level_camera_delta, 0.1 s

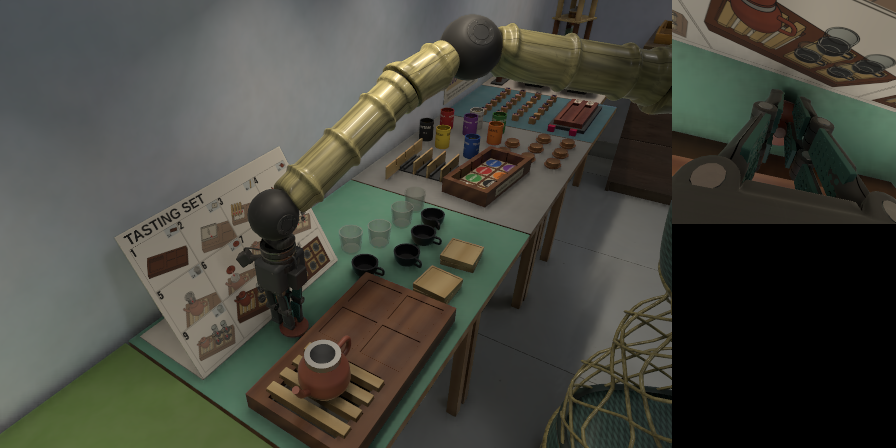R -124 677 704, 0 100 1, 57 -1 82, 13. Camera 1460, -2 56 83, 100 4 0

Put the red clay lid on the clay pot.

R500491499500500500496
